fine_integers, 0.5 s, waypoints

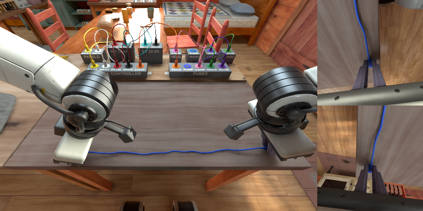R 296 -325 28, 3 -53 -85, 100 4 0, 13. L 282 234 28, 0 53 -85, -100 0 -1, 13. Base. Head 0 49. Camera 149 0 377, 66 0 -75, 0 -100 0
29579,-32506,2781,18632,19421,-5259,1266,28203,23439,2766,-19099,19015,5384,1272,0,0,0,15,8498

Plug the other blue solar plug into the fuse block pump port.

31227,-30759,16910,21477,18637,-1964,0,29782,20661,17166,-22003,17765,2008,0,-17,-5,-1,14,8495
